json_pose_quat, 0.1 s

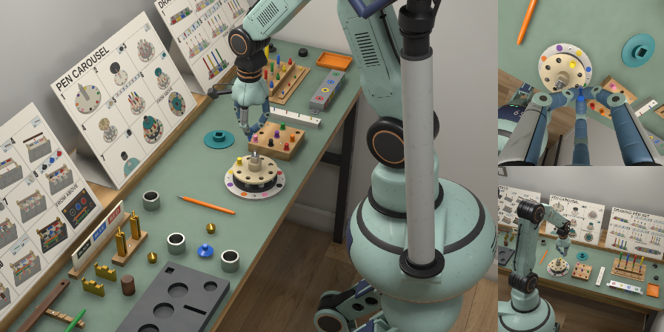R 341 -149 138, 0 -1 -100, -6 -100 1, 7, tips 0 -12 146, 10 5 146, -10 6 146. Base. Camera -34 1311 1187, 20 -77 -61, -97 -25 0
{"arm": {"position": [0.341, -0.149, 0.138], "rotation": [0.004, 1.000, -0.029, 0.000], "gripper": 0.007, "thumb": [0.000, -0.012, 0.146], "index": [0.010, 0.005, 0.146], "middle": [-0.010, 0.006, 0.146]}, "base": [0.000, 0.000, 0.000]}

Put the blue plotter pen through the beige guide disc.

{"arm": {"position": [0.342, -0.146, 0.104], "rotation": [0.000, 1.000, -0.030, 0.002], "gripper": 0.000, "thumb": [0.000, -0.005, 0.143], "index": [-0.001, 0.000, 0.140], "middle": [0.000, 0.000, 0.141]}}
